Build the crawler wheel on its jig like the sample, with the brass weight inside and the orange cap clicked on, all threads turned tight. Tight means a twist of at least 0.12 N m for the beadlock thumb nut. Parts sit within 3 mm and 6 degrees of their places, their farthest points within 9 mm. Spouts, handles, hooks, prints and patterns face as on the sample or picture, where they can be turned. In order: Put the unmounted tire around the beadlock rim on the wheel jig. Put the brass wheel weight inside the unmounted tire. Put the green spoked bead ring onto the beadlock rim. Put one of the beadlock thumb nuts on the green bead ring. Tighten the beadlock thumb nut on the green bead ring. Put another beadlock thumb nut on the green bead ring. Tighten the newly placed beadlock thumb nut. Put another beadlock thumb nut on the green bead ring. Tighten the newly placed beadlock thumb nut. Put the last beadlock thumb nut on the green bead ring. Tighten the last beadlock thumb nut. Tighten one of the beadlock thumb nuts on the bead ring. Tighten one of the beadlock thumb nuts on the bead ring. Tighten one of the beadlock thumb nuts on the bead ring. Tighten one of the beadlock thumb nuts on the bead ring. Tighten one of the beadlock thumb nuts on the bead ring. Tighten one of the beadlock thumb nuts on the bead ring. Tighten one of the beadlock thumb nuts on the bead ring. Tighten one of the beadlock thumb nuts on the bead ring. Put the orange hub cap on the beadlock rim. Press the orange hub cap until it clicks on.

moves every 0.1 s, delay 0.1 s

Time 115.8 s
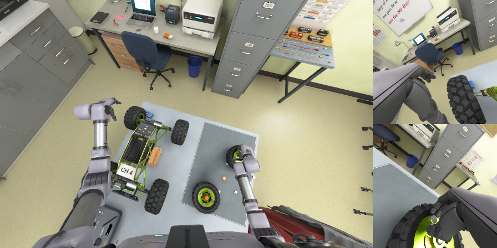C569 R591727281501600499518501598025t515527624i522567625m505567625r489540566l473538560e575646184 L386674337500600500504500400096t515512623i526395624m505394625r484394622l460398603e409637236

R501499500501455501500
R500499500500453501500
R500499501500452501500
R500499501500447502500
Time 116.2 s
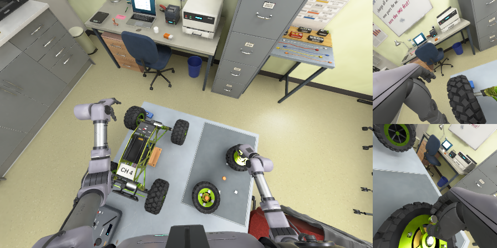C569 R591727281502600500454501589024t515528624i522567625m505567625r489540566l473538560e591641190 L386674337500600500504500400096t515512623i526395624m505394625r484394622l460398603e409637236

R501499501499444502500
R501498501499442501500t499497501
R501499501499441501500
R500500501499441502500t500499500
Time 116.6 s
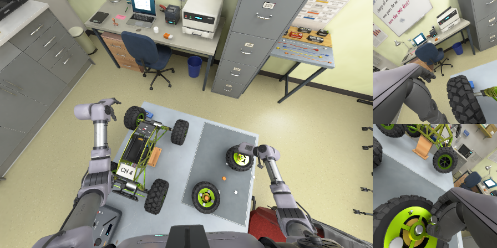C569 R598725280502600500404502529025t515526625i522567625m505567625r489540566l473538560e601639208 L393672337500600500504500400096t515512623i526395624m505394625r484394622l460398603e415635236

R500500501499440502500
R500500501499441501500
R499500501499440500500t500501500m500499500
R499500502498440500500t500504500i500496500m500496500
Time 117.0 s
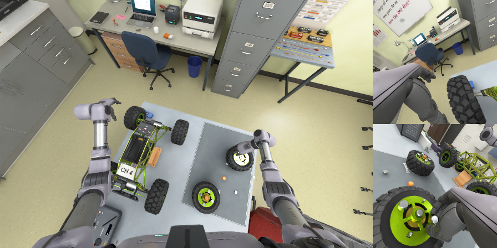C569 R598726281500600502414501449025t515527624i522567625m505567625r489540566l473538560e590640231 L393672337500600500504500400096t515512623i526395624m505394625r484394622l460398603e415635236

R499500501498441499500m500495500
R499500501499453499500t500504500i500495500m500495500
R499501500499467499500t500504500i500495500m500495500
R500500500499483499500t500499500i500495500m500495500
